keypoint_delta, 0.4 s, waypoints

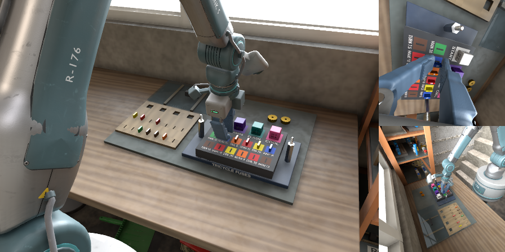R 81 486 627, 10 98 19, 44 -22 87, 17. Base. Camera 559, -2 60 80, 100 4 0

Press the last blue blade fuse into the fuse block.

R500512499507497515492505485 B500500500
